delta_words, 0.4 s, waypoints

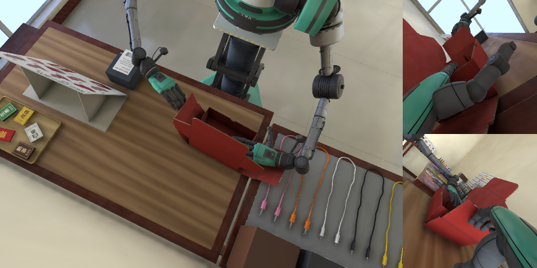R -69 875 447, 35 80 -49, 63 -58 -51, 76, tips 15 1 124, 21 92 125, 4 92 125, -13 92 122, -28 92 108. L 222 968 270, -42 89 18, 82 46 -34, 93, tips 117 -42 41, 23 -146 93, 4 -153 102, -17 -144 98, -38 -127 80. Base. Camera 975, 3 94 34, 100 -3 0

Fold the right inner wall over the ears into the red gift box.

R right 32 up 19 near 25 tipnear 1 ccw 3 tipright 2 open 1t500501500i500500500m501501500r500500500l500501500 L down 4 away 1 tipaway 0 close 3t500500499i510506508r500500500l493504504 B500500500
